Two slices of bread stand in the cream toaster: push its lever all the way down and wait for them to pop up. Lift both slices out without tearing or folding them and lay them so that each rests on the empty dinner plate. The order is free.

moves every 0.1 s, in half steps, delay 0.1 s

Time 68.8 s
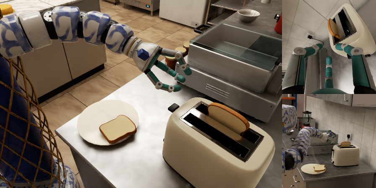C540 R529586369585538463462592507041t500472647i525514647m475514647e406560376

R535500467e507556455
R513502488
R503502494
hold
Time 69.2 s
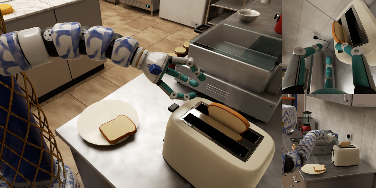C540 R535586363590532472469595510041t500472647i525514647m475514647e407567366

hold
R519508479
R539514460
R553518446
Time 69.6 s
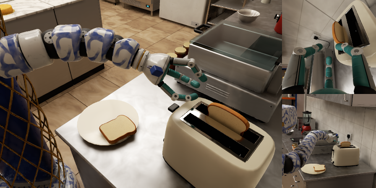C540 R537587361591532472470595509041t500472647i525514647m475514647e408568366

R553516446
R546518447
R543518453
R538520455
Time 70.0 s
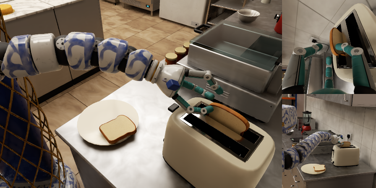C540 R545590354591532472470595509041t500472647i525514647m475514647e415565363

R533520462
R522514474
hold
hold
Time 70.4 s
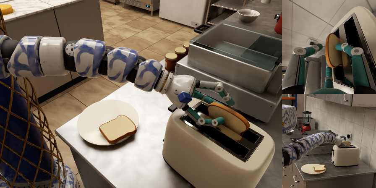C540 R551594347591532472470595509041t500472647i525514647m475514647e421564362

hold
R497498500
hold
Ri492495500m508495500
R499498501i491495501m510494501
Ri490495501m510494500
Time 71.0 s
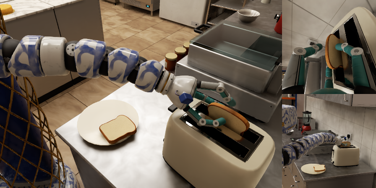C540 R551594346591532472470595509039t500472647i524514647m476514647e421563363

Ri492495499m508495499
Ri494497499m505497499
hold
hold
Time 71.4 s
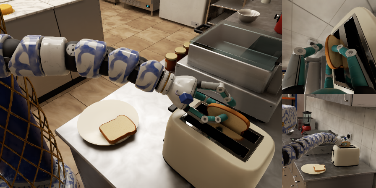C540 R552594346591532472470595509025t500471647i515508648m486508647e421563363

hold
hold
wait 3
R496498501
hold
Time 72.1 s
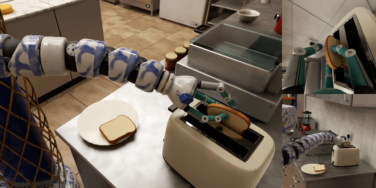C540 R552594346591532472470595509023t500472647i513507647m487507647e421563363

hold
hold
R499496501
hold
hold
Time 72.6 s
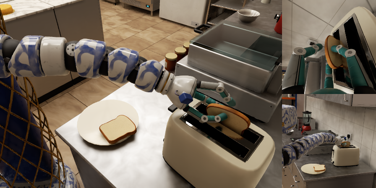C540 R551594346591532472470595509023t500472647i513507647m487507647e421564363

hold
R496470501
R494442503
R494412503e497424497
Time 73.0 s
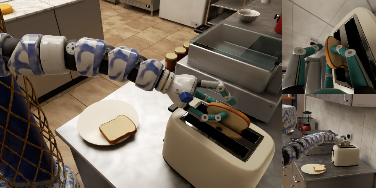C540 R551593347591532472470595509023t500472647i513507647m487507647e421563363

R491400503e496426499
R484400515499500501500
R473408526499502501500
R454418539497506506500
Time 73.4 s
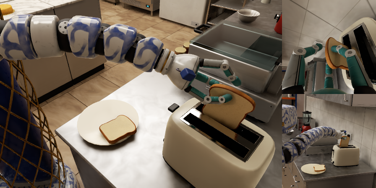C540 R550577348591531472470595509023t500472647i513508647m487507647e420552362

R435440554496510510500
R417464572493514515500
R399480583488520522500
R389496590485526528500
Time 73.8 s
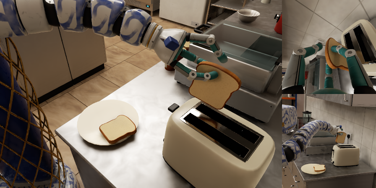C540 R540567357588535467466594508023t500471647i513508647m487507647e414540366

R382502591482530531500
R382512588484534532500
R381524584484536532500
R383540574484538532500
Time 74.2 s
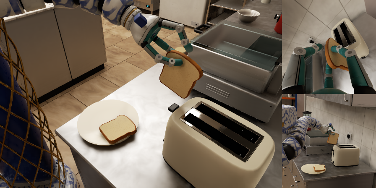C540 R522569370575544451453588507023t500471647i513508647m487507647e407535381

R383554566485538531500
R387568556485538528500
R389580549487538527500
R390590545487538527500
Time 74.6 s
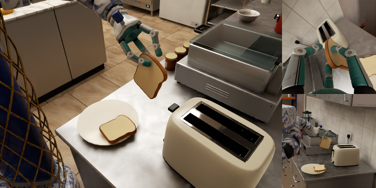C540 R504577380557550435441580510023t500471647i513508647m487507647e403536398

R390596542487536527500
R390596539488532525500
R390596536488528525500
R389596538488522525500
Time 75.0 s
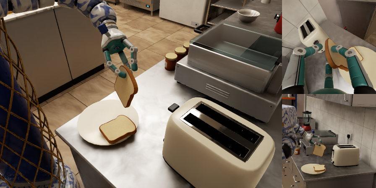C540 R489591385540552424434574516023t500471647i513508647m487507647e402543411

R389598538488518525500
R390598539488512525500
R395592535490508524500
R423566524e473562515
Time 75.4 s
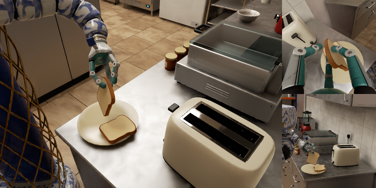C540 R469608392524551417426564518023t500471647i513508647m487507647e398551419

R453538512496502510500
R480516502
hold
hold
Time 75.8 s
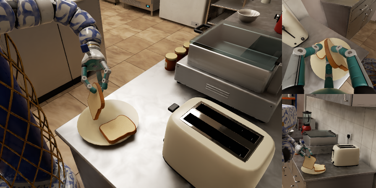C540 R462615394521550416422561517023t500471647i513508647m487507647e394559421

hold
hold
hold
R499500499
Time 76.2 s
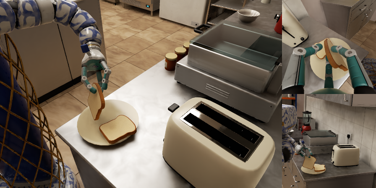C540 R462615394520550416422560517023t500471647i513508647m487507647e394559421

hold
R497500497
R499500499
hold
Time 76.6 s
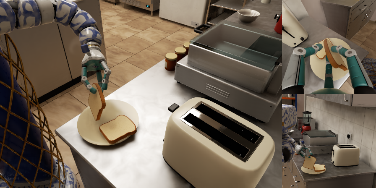C540 R462615394520550416422560517023t500471647i513508647m487507647e394559421

hold
hold
hold
hold
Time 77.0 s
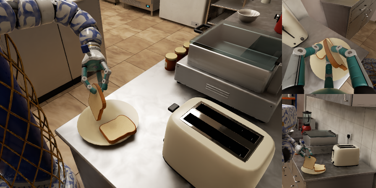C540 R462615394520550416422560517023t500471647i513508647m487507647e394559421

hold
hold
R500520503498494507500e504498510
R504540510497488514500e508494523
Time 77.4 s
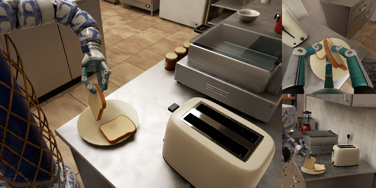C540 R462615394520550416422560517023t500471647i513508647m487507647e394559421

R510550519497482523500e512492533
R515550524497476525500e509498530
R519546526498474530500e509506521
R524544527499470531500e510516516
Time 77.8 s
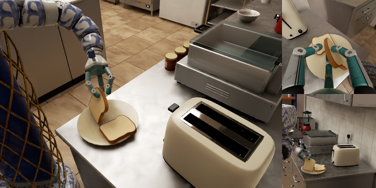C540 R463622396522550416415552509022t500471647i513508647m487507647e396559425

R525544526499468531500e507520507
R525542523499468531500
R524542522498468532500
R519540520497468531500
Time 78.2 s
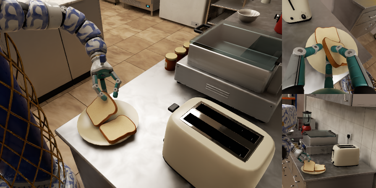C540 R468629400526554420407537494022t500471647i513507647m487507647e398562428

R515540516494470531500
R512538513494472528500
R508526509495480521500
R503514503
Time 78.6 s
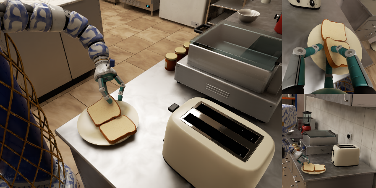C540 R471637404529556423404518476022t500471647i513507647m487507647e399564430

hold
hold
hold
Rt500510500i509505500
Rt500518497i509505499
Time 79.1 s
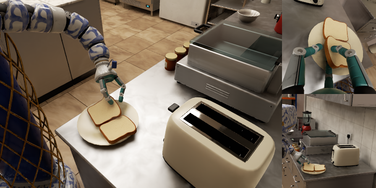C540 R471638404530557423405514473022t500471647i513507647m487507647e400564431

Rt500519497i510505500
Rt500520495
Rt500518494i503502500
hold
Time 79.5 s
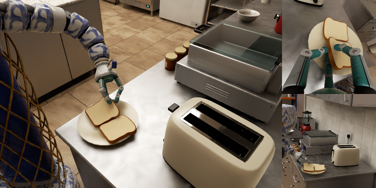C540 R471638404530557424405514473017t500489645i521512647m488507647e400564431

hold
hold
Rt500501499
hold
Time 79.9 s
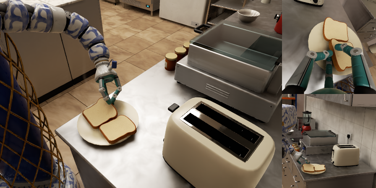C540 R471638404530557424405514473014t500504640i523513646m488507647e400564431

hold
hold
hold
hold
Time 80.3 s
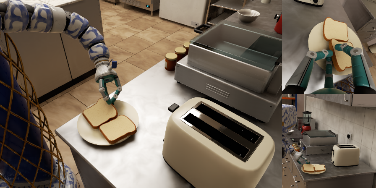C540 R471638404530557424405514473014t500504639i523513646m488507647e400564431

R508486511t500483506i492495500m497502499
R518470522t500468507i502501500m487508499
R522450526t500458507i514508500m477513500
R518432522t500461503i526515500m469518500
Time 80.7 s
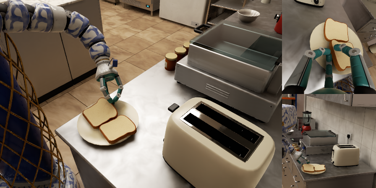C540 R473636406530557424405514473018t500489644i520511647m485509646e400564432

R511416514t500462500i533519500m466520500
R508400509t500460499i535520499m465520499
R504386504t500467499i529517499m471517499
R500378500
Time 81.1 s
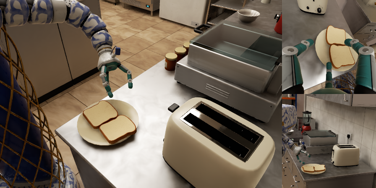C540 R475624409530557424405514473105t500440648i553530648m448530648e401557434

R499378499
R499380499t500496500
R497414500
Rt500499500
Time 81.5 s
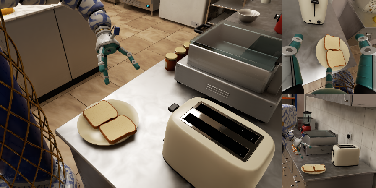C540 R476605409531557424405515473142t500419647i571541646m429541646e399542434

Rt500501500
hold
hold
hold
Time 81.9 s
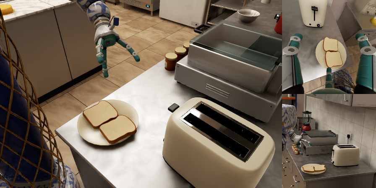C540 R476599409530557424405514473142t500418647i571541646m429541646e399538435

hold
hold
hold
hold
